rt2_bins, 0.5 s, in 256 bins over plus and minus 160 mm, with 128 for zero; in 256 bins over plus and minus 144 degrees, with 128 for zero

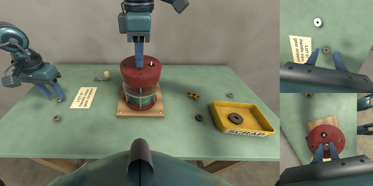R 407 1 187, 0 -1 -100, -100 2 0, 21. L 410 327 42, 0 0 -100, 12 99 0, 48. Base. Head 0 46. Camera 110 0 357, 70 0 -72, 0 -100 0

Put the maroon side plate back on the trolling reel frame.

0 128 128 117 128 128 128 255 128 128 128 128 128 128 144 128 128 128 128 128
